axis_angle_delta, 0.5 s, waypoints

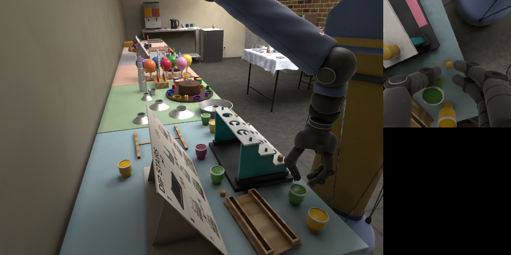R 555 7 64, 0 -1 -100, -57 82 -1, 20, tips 0 -22 177, 15 21 178, -15 21 178. Base. Camera 1178 184 543, -57 -67 -47, -75 66 -3

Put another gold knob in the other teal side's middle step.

position: -0.1 0.0 -3.5; rotation: 0.62 -0.51 0.59 0.6; gripper: 2.0; thumb: 0.0 0.1 0.0; index: 0.0 -0.1 0.0; middle: 0.0 0.0 0.0
base: 0.0 0.0 0.0
